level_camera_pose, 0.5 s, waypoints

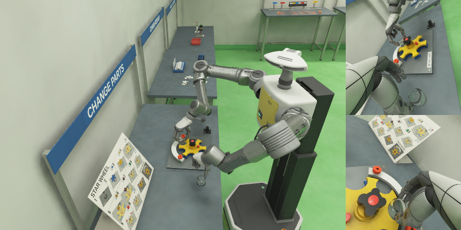R 12 994 1188, -2 100 0, -92 -2 -39, 34, tips 14 24 134, 26 74 135, 6 74 136, -11 46 61. L 105 965 897, 0 100 0, 49 0 -87, 59, tips 13 -13 134, 25 -89 135, 7 -88 135, -11 -44 71. Base. Camera 1070, -3 56 83, 100 5 0
R503748547498600500408498461034t500500500i500500500m500500500r500500500 L526741474500600500549500413059t500500500i500500500m500500500r500500500 B500500500

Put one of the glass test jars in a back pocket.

R503750547498600500408498461019t498517496i499494499m501491497 Lt499500500m500499500
